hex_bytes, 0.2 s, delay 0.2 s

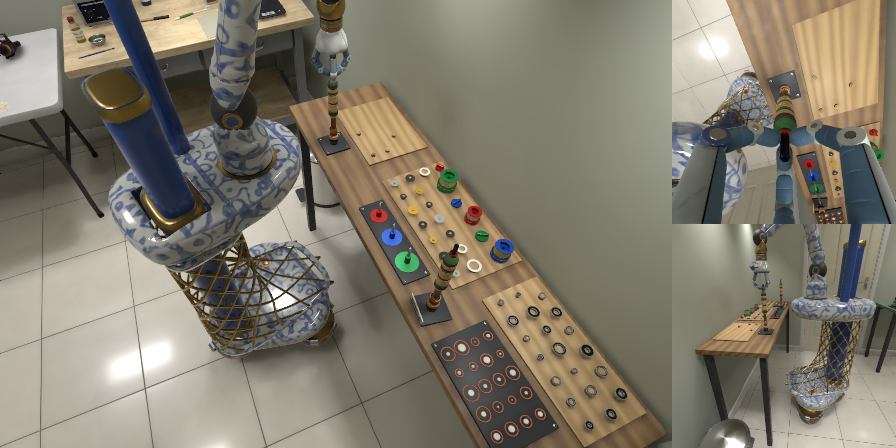R -19 711 1063, -1 100 0, 91 0 -42, 11, tips 0 -13 132, 12 8 133, -11 7 133. Base. Camera 1760, -1 81 59, 100 1 0

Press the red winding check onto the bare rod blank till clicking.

805803822800800800DBC800800800800800800800800800800800800
